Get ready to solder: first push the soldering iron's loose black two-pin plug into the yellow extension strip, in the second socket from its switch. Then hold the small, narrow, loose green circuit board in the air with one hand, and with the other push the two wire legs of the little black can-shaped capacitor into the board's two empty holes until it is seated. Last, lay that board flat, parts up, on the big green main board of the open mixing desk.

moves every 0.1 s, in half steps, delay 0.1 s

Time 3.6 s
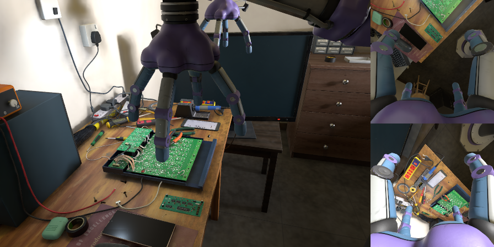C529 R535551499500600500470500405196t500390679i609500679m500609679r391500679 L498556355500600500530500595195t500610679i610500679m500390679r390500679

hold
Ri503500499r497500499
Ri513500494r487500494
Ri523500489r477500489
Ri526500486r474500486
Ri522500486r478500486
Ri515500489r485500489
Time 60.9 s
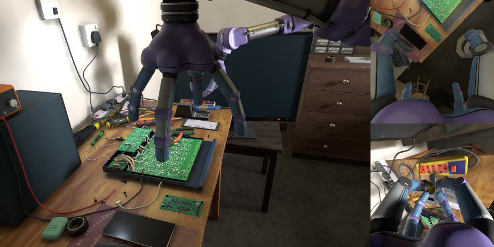C529 R514603519453588506531523408032t500474679i526500679m500526679r475500679 L498556355500600500530500595195t500610679i610500679m500390679r390500679

R502504500502500498500
R502504502502500498500
R502502500
R502502500
hold
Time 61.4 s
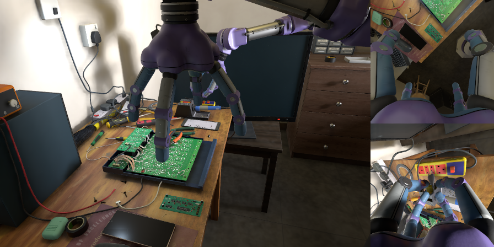C529 R514604519455589506532523408032t500474679i526500679m500526679r475500679 L498556355500600500530500595195t500610679i610500679m500390679r390500679

R500502500
R500502500500500498500
hold
hold
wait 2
R496508501
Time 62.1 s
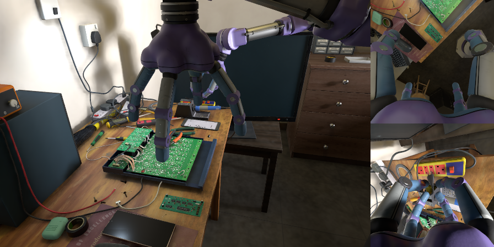C529 R514605519455589506532522408032t500474679i526500679m500526679r475500679 L498556355500600500530500595195t500610679i610500679m500390679r390500679

R492516502
R490518502
R492518500
R492518500
R490520502
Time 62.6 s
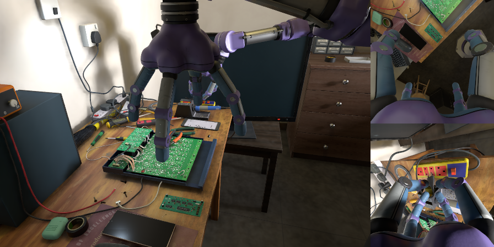C529 R512608519456589506533522408032t500474679i526500679m500526679r475500679 L498556355500600500530500595195t500610679i610500679m500390679r390500679

R490520502
R492518500
hold
hold
R500500500
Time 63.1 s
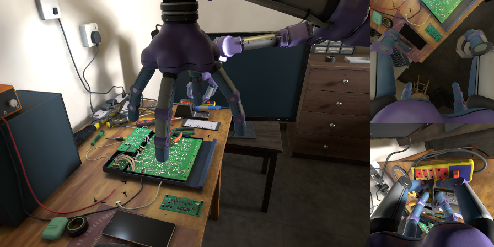C529 R510613519455589506533522408032t500474679i526500679m500526679r475500679 L498556355500600500530500595195t500610679i610500679m500390679r390500679

Rt500505500i495500500m500494500r505500500
hold
Rt500501499i498500499m500497499r502500499
Rt500502499i496500498m500496498r504500498
Rt500501500i499500500m500499500r501500500
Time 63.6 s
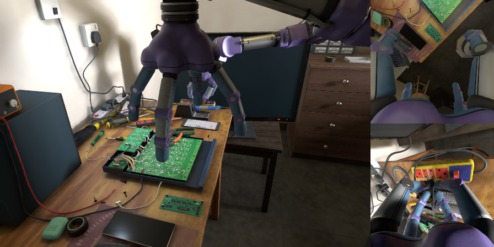C529 R510613519455589506532523408024t500478678i522500678m500521679r479500678 L498556355500600500530500595195t500610679i610500679m500390679r390500679

Ri499500501
hold
hold
hold
R498498502499500496500
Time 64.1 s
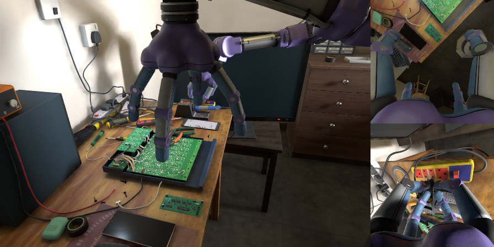C529 R510613519455589506532523408021t500480679i521500679m500520679r479500679 L498556355500600500530500595195t500610679i610500679m500390679r390500679

R495496505500500490500i499500500m500499500r501500500
R491494508499500486500t500501500i497500499m500497499r502500499
R491494508498500482500
R493494507498500480500r502500499
R491494508498500480500t500501499m500498499
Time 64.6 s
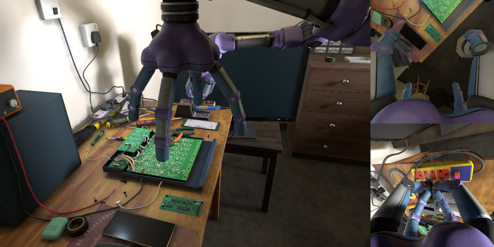C529 R509612521466594505535517408019t500480679i518500678m500518679r481500678 L498556355500600500530500595195t500610679i610500679m500390679r390500679

R491496508498500480500
R491496508498500480500
R492496510498500480500
R492498510498500480500
R492500510498500480500
